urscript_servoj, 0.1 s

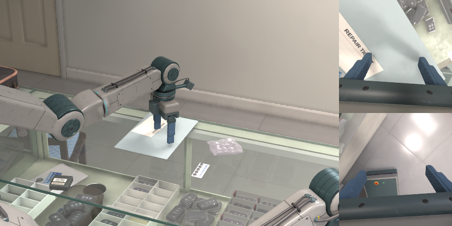R joints 48 0 68 0 -116 0, 725 -239 1030, 0 0 -100, 0 -100 0, 110. L joints 52 25 45 14 -99 -15, 720 531 973, 0 2 -100, 4 -100 -2, 86. Torso joints 863. Camera 120 -890 1814, 36 82 -45, 92 -39 1
servoj([0.8357, 0.0000, 1.1876, -0.0013, -2.0211, -0.0010]) # right
rq_move(0) # right
servoj([0.9018, 0.4348, 0.7871, 0.2525, -1.7196, -0.2671]) # left
rq_move(56) # left
set_torso([0.863])

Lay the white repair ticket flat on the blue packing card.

servoj([0.8354, 0.0005, 1.1868, -0.0010, -2.0203, -0.0010]) # right
servoj([0.9326, 0.4566, 0.7270, 0.2624, -1.6991, -0.2986]) # left
rq_move(0) # left
